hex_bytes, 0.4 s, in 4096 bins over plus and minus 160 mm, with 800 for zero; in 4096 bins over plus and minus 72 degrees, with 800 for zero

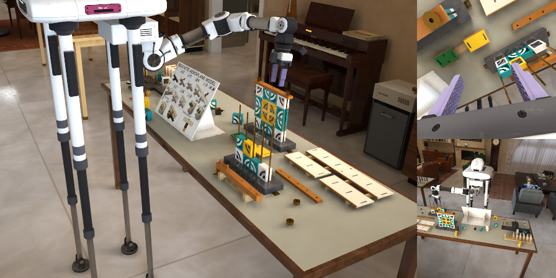R 292 540 1715, -10 99 -11, 25 -8 -97, 73. Base. Camera 883, 1 43 90, 100 -2 0

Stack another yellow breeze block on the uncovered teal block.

9C52FD76D83D8EF8DA559800800800
